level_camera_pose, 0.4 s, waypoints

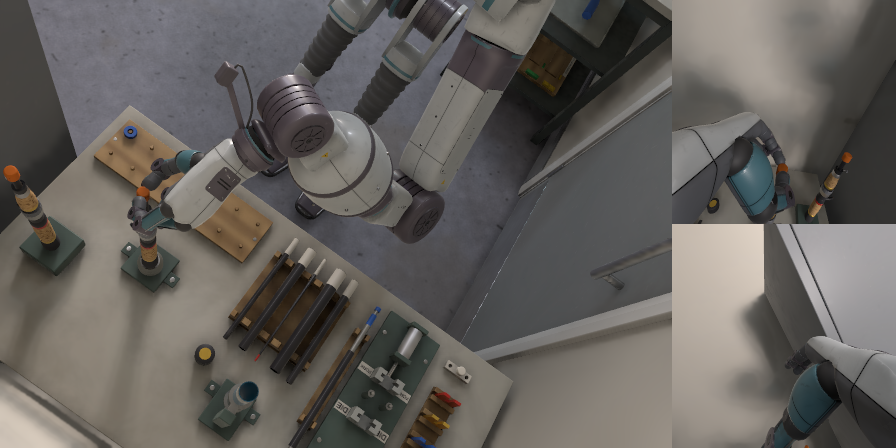R -149 474 575, 21 43 -88, -91 -25 -34, 119, tips 21 -14 152, 30 130 154, 6 130 155. L -66 846 331, -66 73 15, 25 3 97, 4, tips 24 -40 133, 27 -73 136, 9 -56 79. Camera 1957, 23 91 34, 97 -25 0
R463619394521543412409475466119t500500500i500500500m500500500 L484712333434573515525503597004t500500500i500500500m500500500

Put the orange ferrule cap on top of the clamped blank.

L484712333434573515525503597000t501493497i501508496
